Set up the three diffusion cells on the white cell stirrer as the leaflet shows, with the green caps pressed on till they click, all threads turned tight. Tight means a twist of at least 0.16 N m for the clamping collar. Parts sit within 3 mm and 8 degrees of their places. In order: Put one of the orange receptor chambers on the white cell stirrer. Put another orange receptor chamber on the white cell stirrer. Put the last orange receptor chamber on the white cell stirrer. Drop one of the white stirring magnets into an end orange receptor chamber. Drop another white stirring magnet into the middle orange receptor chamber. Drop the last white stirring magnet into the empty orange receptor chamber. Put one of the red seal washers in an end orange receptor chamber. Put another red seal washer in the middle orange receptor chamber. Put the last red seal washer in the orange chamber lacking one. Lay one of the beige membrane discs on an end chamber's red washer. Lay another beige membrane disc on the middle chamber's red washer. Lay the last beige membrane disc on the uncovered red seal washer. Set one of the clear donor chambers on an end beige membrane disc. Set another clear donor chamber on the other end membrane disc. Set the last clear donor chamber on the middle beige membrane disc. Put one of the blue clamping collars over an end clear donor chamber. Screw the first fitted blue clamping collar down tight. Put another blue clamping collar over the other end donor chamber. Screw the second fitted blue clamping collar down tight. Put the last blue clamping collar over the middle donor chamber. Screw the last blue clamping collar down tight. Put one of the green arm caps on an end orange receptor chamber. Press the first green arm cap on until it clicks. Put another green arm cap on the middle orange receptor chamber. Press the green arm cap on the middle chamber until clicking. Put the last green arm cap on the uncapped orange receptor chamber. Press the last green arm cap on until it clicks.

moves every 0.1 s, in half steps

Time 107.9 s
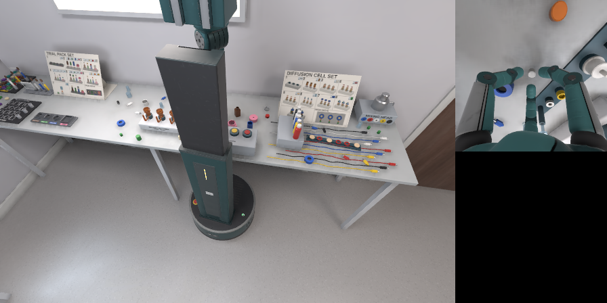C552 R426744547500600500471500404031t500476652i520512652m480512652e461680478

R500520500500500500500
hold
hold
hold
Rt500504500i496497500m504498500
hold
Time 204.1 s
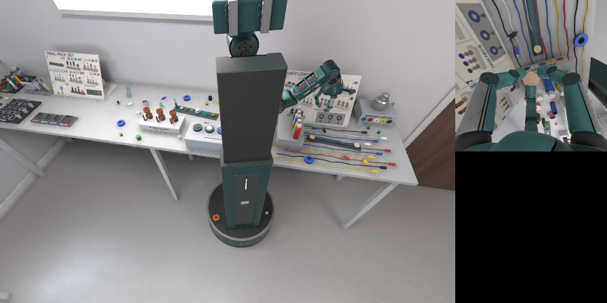C552 R611694469500600500416500445025t500480652i518511652m481511652e545674451

R384502568499460502500
R385502567499458502500
R385502567501454503500
R385502567501450503500
R384502568501448503500
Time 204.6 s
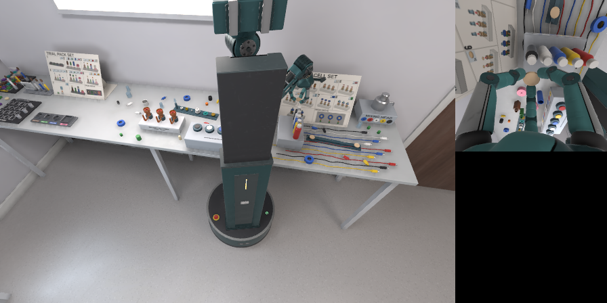C552 R582694485501600499444500417025t500480652i518511652m481511652e528680454

R383502568502446501500
R384502568503442499500
R385502567504438500500
R385502567504436500500
R382502563504436500500
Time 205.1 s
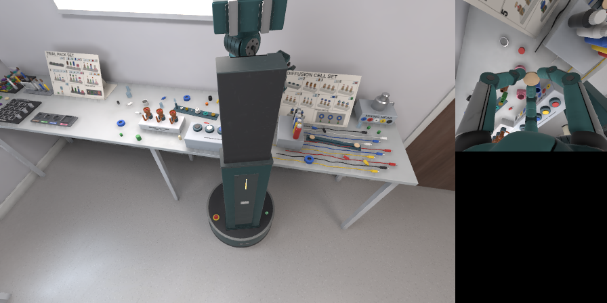C552 R553694502503600502493502400025t500480652i518511652m481511652e515683453

R379502560504434500500
R376502552504434500500
R375502545507432499500
R373502533506432500500
R373502524506432500500
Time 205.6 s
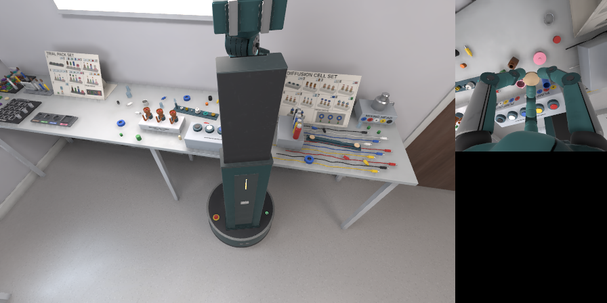C552 R521694513503600507550505413025t500480652i518511652m481511652e509683452

R372502516506434500500
R371502508508432501500
R371502498507432503500
R370500489507432503500
R371502482506434502500
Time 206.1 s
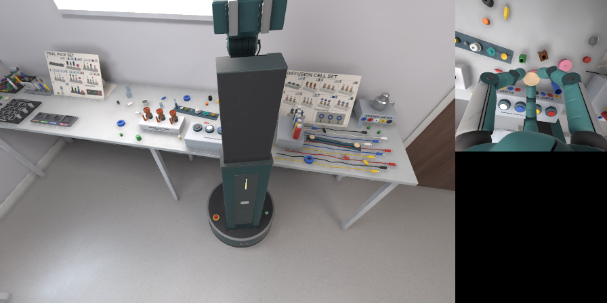C552 R489694513498599513590508456025t500480652i518511652m481511652e506684450

R371502476506432502500
R370502474504434502500
R369500471501436503500
R367502470501438503500
R370502469500440500500
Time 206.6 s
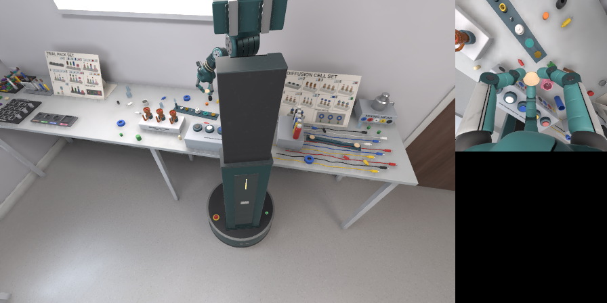C552 R456694506491599513599508511025t500480652i518511652m481511652e501683456

R368502468500444500500
R368500468500446500500
R368500468498450499500
R368500468497454497500
R372506470494458493500
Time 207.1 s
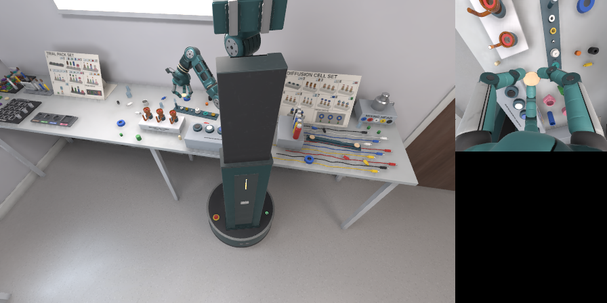C552 R423694498491599507585504552025t500480652i518511652m481511652e484678466

R381512474492462488500
R405528479492472488500
R431542484493480491500
R461550490494488493500
R483542495497496497500
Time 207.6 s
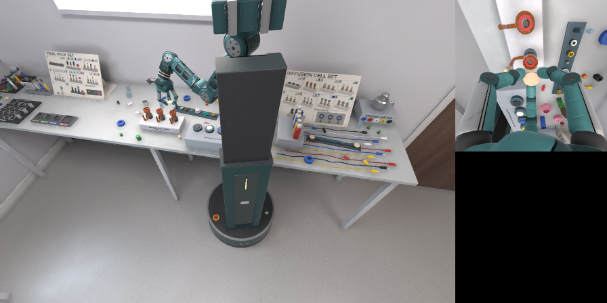C552 R405703494500600500573500568025t500480652i518511652m481511652e468671471

R496526498498500499500
R500510500t500504499i493497497m507496497
R499502502500500500500
hold
hold
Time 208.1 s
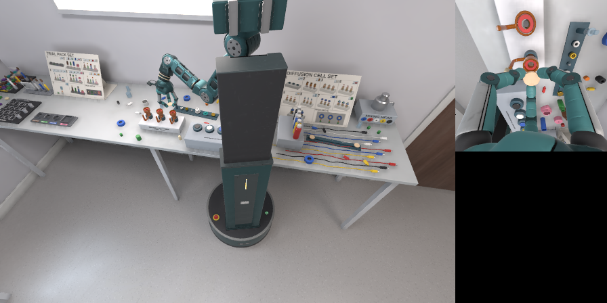C552 R404705494500600500573500568025t500480652i518510652m481511652e468671471

R501520498
R502538496
R502546496
R501542498
R500534500
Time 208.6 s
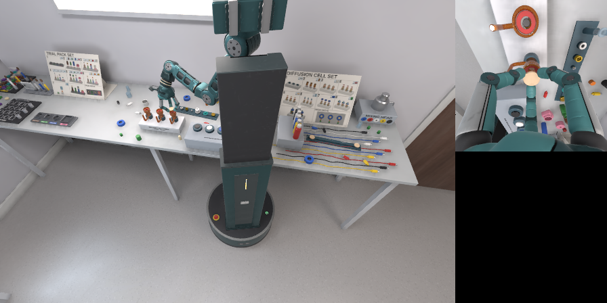C552 R405715493500600500573500568025t500480652i518510652m481511652e470672469

R500524500
R500514500
hold
R502500501
hold
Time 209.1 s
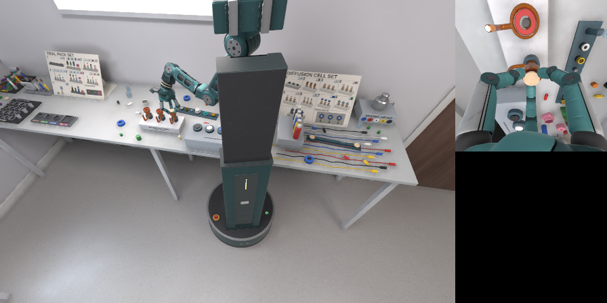C552 R405717493500600500573500568025t500480652i518510652m481511652e471673469

Rt500503499i495498498m505497498
Rt500501499i498499499m502499499
Rt500499500i501500500m499500500
Rt500499500i501501500m499501500
Rt500498500i502501500m498501500
Rt500497500i502501500m498501500
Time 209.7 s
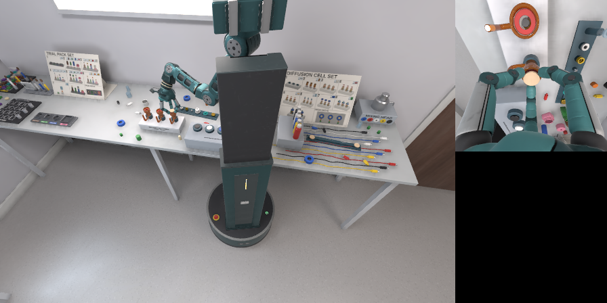C552 R405717493500600500573500568029t500478652i520512653m479512652e471673469

Rt500496500i503502500m497502500
Rt500496500m498501500
Rt500497500i502501500
hold
hold
hold
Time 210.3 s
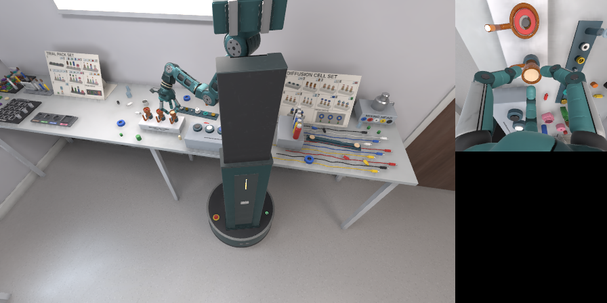C552 R405717493500600500573500568037t500473652i523513653m477513652e471673469

R515482500t500496500i503502500m497502500
R534468501500506500500
R560472501499514502500
R581486499498522499500
R596500499498530499500
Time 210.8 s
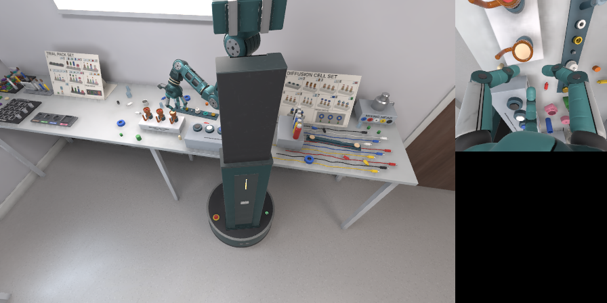C552 R418712493500600500581500559044t500469652i526515653m474515652e479677466

R602508500500534500500
R602510500500536500500
R598510500499536497500
R591510501499536497500
R586510502501534498500
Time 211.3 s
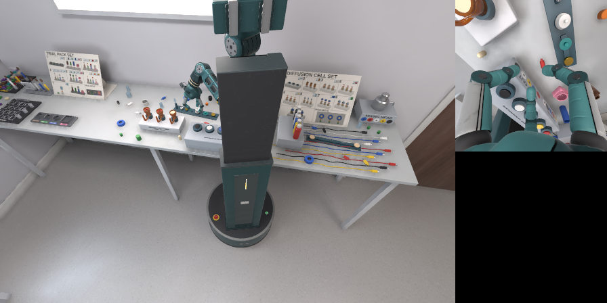C552 R443714493499600499595501530044t500469652i526515653m474515652e498683454

R576508500501532498500
R565506499501528498500
R552506500501522498500
R539504501500518500500
R522502500
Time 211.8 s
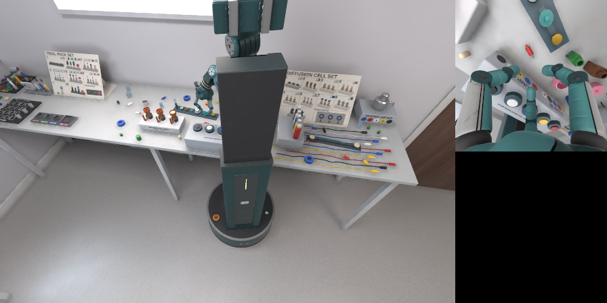C552 R458716493499600499600501509044t500469652i526515653m474515652e507684443

hold
R499502502501500498500
hold
R500500500
B500500499
